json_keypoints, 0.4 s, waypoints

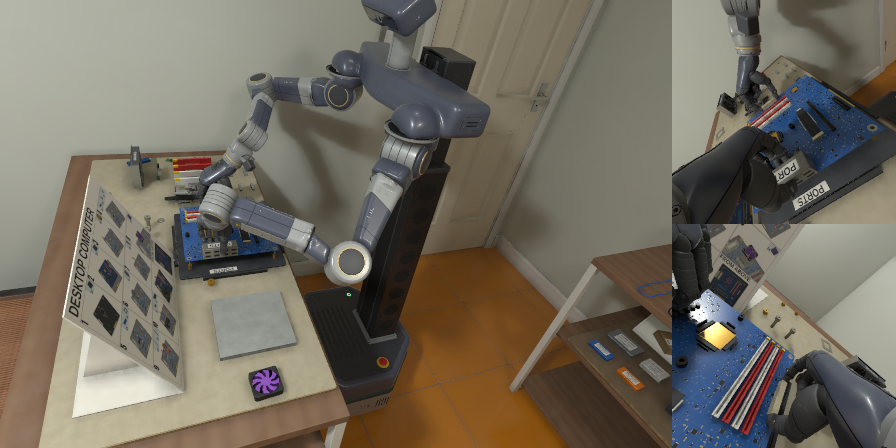R 495 -109 71, 0 0 -100, 100 0 0, 29, tips 16 16 124, 16 76 125, 6 45 63, -10 43 56, -22 41 51. L 502 112 83, 0 0 -100, 0 100 0, 22, tips 15 -28 124, 21 -64 125, 5 -65 125, -12 -65 121, -28 -62 109. Base. Camera 598 972 797, -35 -73 -58, -93 34 14
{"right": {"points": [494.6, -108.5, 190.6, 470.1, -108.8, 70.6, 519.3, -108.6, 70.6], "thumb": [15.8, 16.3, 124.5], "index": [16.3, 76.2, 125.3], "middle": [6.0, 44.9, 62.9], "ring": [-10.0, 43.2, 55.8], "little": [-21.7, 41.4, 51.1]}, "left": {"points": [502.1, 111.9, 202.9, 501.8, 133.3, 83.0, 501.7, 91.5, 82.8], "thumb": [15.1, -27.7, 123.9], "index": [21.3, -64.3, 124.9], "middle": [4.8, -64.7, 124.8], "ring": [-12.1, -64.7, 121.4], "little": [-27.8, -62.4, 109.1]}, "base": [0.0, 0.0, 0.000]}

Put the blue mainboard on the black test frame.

{"right": {"points": [494.2, -107.6, 182.5, 477.0, -107.5, 62.6, 510.9, -107.3, 62.5], "thumb": [21.5, 57.4, 110.4], "index": [20.9, 34.1, 108.9], "middle": [6.0, 44.4, 63.0], "ring": [-10.3, 42.7, 55.9], "little": [-21.4, 41.4, 51.2]}, "left": {"points": [502.1, 112.6, 195.3, 501.9, 126.4, 75.4, 501.8, 99.4, 75.3], "thumb": [18.5, -66.7, 105.9], "index": [20.4, -44.4, 117.2], "middle": [4.9, -54.0, 120.6], "ring": [-11.7, -59.0, 119.6], "little": [-27.7, -62.2, 109.1]}, "base": [-0.2, 0.0, 0.000]}
